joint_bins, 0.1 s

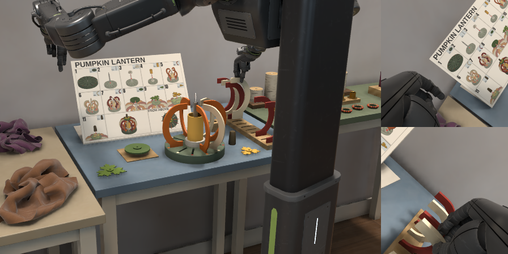R joints 30 70 -66 115 18 -57 81, 443 -324 985, 0 0 -100, 97 -26 0, 1, tips 13 33 105, 20 47 105, 5 46 106, -8 33 50, -18 33 46. L joints 44 57 -41 85 79 -60 -21, 574 333 1111, 0 0 -100, -82 57 0, 45, tips 13 0 104, 13 -79 105, 6 -37 62, -8 -34 55, -18 -32 50. Torso joints 929. Base. Camera -823 1020 1472, 71 -61 -35, -65 -76 1

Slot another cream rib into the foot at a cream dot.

131 131 130 134 134 126 123 0 128 128 128 128 128 128 128 128 128 128 128 127 128 128 128 128 128 128 128 128 128 128 144 128 128 128 128 128 128 128 128 128 128 128 128 128 128 128 128 128 128 128
